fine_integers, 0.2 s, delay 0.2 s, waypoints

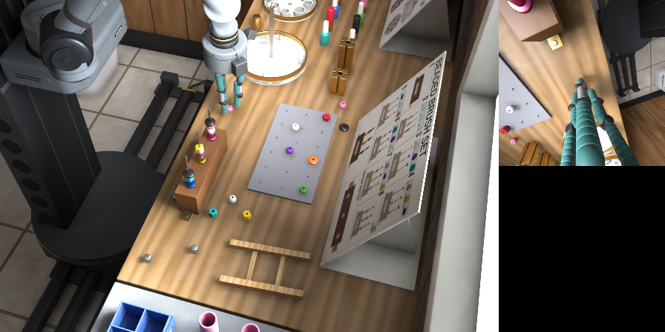R 460 45 32, 0 0 -100, -94 -34 0, 26. Base. Camera 838 -956 1122, -19 59 -78, 96 29 -2
46029,4497,3244,25684,-18083,1,2647,0,0,0

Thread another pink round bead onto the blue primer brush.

46056,4511,1481,25644,-18126,-58,2645,2,-71,-2
